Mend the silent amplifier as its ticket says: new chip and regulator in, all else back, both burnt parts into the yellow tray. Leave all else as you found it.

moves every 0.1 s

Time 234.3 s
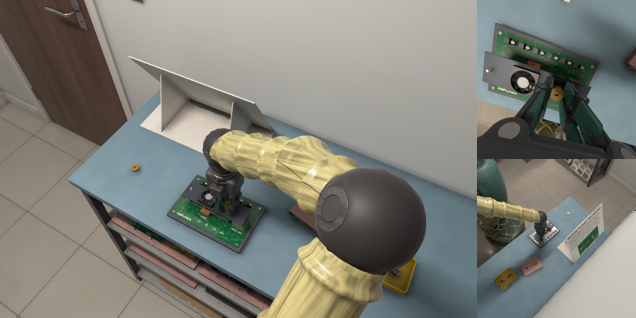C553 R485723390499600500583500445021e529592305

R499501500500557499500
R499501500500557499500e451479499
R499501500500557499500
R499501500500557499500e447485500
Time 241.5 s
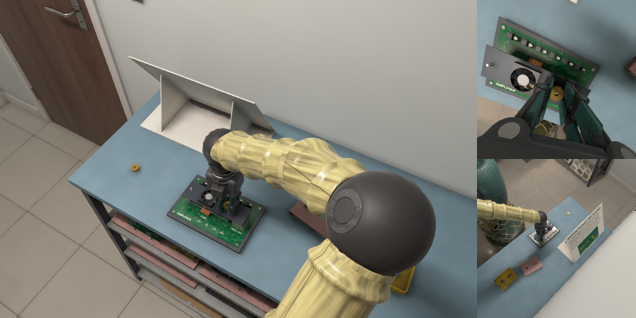C553 R485724390499600499588500452021e535596306

R499500500500557499500e456475497
R499500499500557499500
R499500499500556499500e452478498
R499500499500556498500e450481499
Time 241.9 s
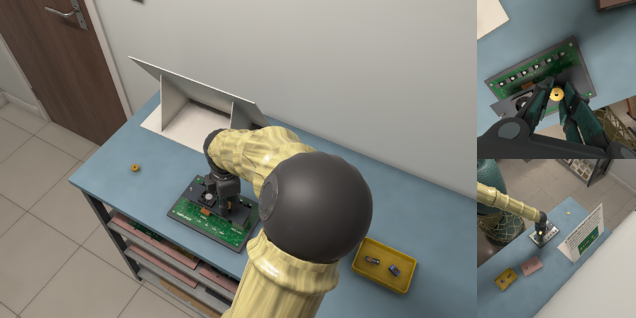C553 R485724390499600500521500402021e516586305

R499500500500557498500
R499500500500557499500e447487500
R499500500500557499500
R500500499500556499500e447493501
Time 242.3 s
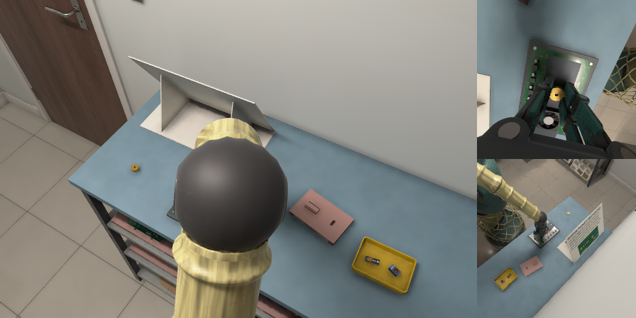C553 R485724390499600500439499421021e494580305

R499500499500551499500
R499500500500531499500
hold
hold
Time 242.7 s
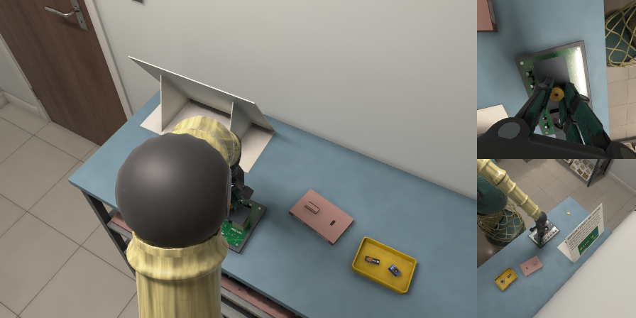C553 R485724390500600500414500450021e481579306

R500500500500498499508
R500500500500491499500e510500500
R499500499500480500500
R500500499499464501500
